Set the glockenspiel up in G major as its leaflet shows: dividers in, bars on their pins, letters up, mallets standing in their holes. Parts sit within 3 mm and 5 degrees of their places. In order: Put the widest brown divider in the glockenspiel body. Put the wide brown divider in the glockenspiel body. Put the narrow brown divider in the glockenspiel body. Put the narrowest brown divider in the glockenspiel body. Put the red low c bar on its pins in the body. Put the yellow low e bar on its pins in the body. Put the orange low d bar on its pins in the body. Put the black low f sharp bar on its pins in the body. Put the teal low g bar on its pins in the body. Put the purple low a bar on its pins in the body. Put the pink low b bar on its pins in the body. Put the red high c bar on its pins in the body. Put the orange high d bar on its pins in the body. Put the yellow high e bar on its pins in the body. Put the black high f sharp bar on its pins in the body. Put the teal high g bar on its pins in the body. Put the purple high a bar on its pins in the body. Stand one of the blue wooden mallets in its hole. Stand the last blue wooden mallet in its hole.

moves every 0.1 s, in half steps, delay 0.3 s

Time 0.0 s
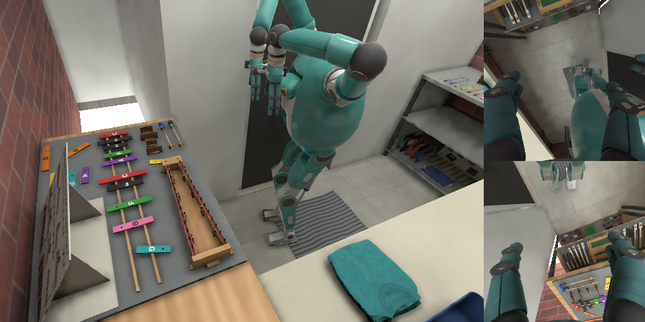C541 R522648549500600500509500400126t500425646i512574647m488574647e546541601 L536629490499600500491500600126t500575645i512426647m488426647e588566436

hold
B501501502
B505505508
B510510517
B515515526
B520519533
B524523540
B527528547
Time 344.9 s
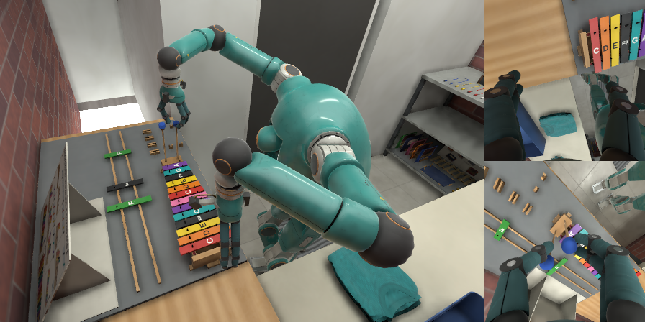C541 R448648472500600501594501466032t500475646i512524646m488524646e481592539 L501641350499600500489500599126t500575645i512426647m488426647e568601321

R494500502
R494500502
hold
R498500501
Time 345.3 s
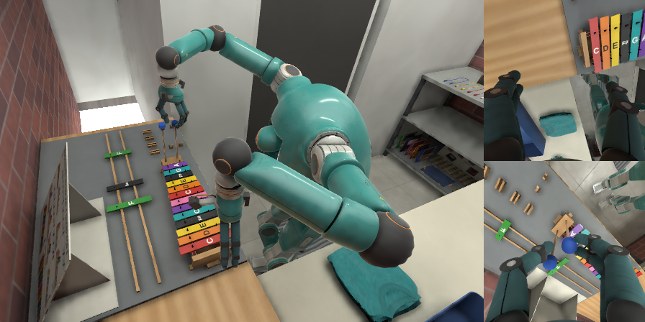C541 R447648472500600501594501466032t500475646i512524646m488524646e481592539 L501641350499600500489500599126t500575645i512426647m488426647e568601321

R498500501
R497500503
hold
R498500501
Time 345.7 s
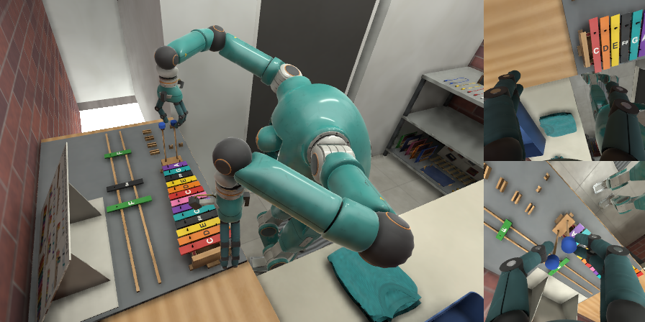C541 R446648472499600501594501466032t500475646i512524646m488524646e481592539 L501641350499600500489500599126t500575645i512426647m488426647e568601321

hold
hold
hold
hold
hold
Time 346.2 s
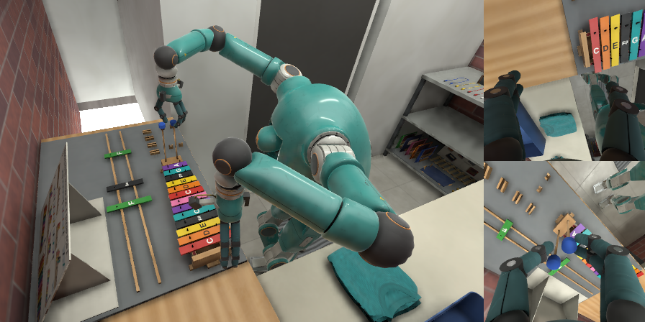C541 R445648473499600501594501466032t500475646i512524646m488524646e481592539 L501641350499600500489500599126t500575645i512426647m488426647e568601321

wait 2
R502500499
hold
R502500499
R504500499
R506498498
R506494498
R504486499
R502470499
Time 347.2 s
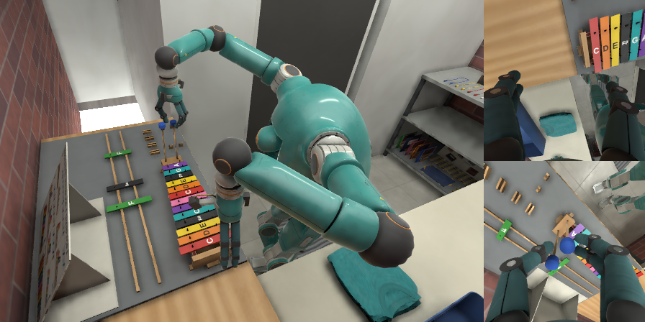C541 R446648473499600501594501466032t500475646i512524646m488524646e481592539 L501641350499600500489500599126t500575645i512426647m488426647e568601321

R500456500t500496500i500505500m500505500
R499450504t500487500i500513500m500513500
R499452513t500479500i500521500m500521500
R494466533t500480500i500520500m500520500
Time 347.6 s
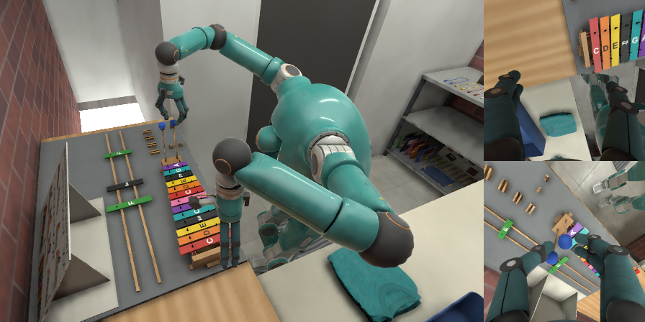C541 R447643472499600500594501466032t500475646i512524646m488524646e481591539 L501641350499600500489500599126t500575645i512426647m488426647e568601321

R489484553
R487496574
R485500589
R482500594e529506561
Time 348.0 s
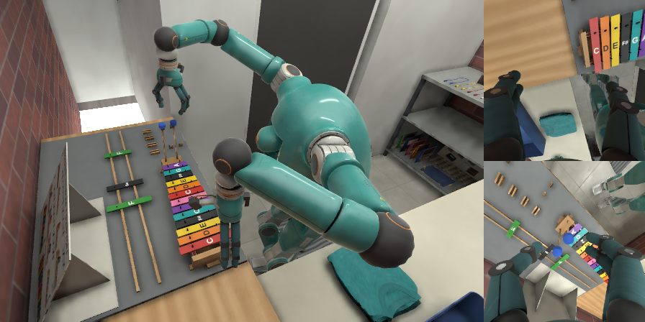C541 R446634477499600500594501466072t500455646i512544647m488544647e483587540 L501641350499600500489500599126t500575645i512426647m488426647e568601321

R483500592e529504554
R485500583e527504547
R487504568e522504535
R492498546e514502521
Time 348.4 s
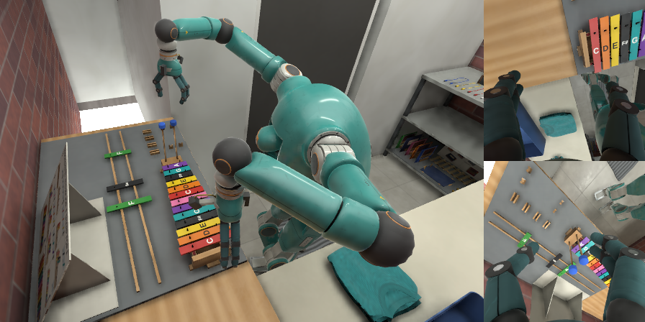C541 R442634496499600500594501466079t500451646i512547646m488547646e488588552 L501641350499600500489500599126t500575645i512426647m488426647e568601321

R495498528
R497500513
hold
hold
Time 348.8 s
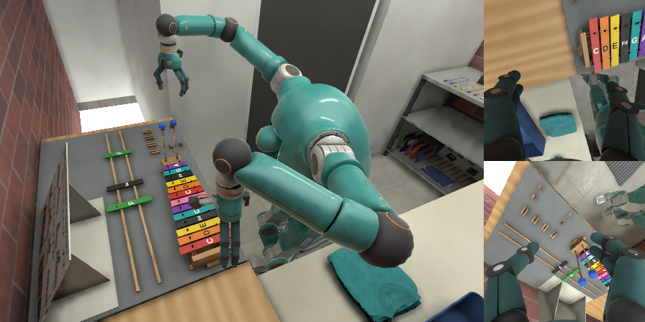C541 R440634509500600500594500466079t500451646i512547646m488547646e493589561 L501641350499600500489500599126t500575645i512426647m488426647e568602321

hold
hold
hold
hold
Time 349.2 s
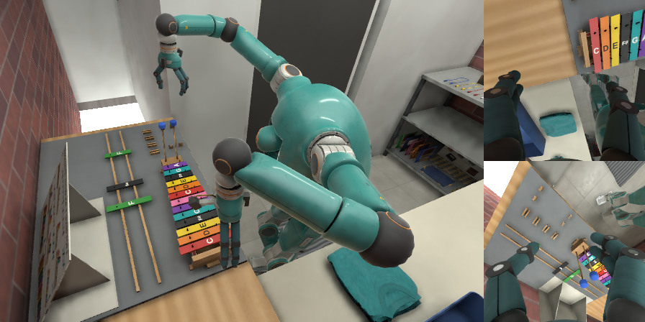C541 R440634510500600500594500466079t500451646i512547646m488547646e493590561 L501641350499600500489500599126t500575645i512426647m488426647e568601321

hold
hold
hold
hold
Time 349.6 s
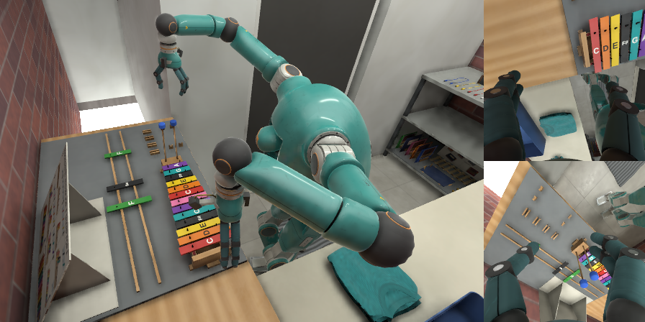C541 R440634510500600500594500466079t500451646i512547646m488547646e493590561 L501641350499600500489500599126t500575645i512426647m488426647e568601321

done
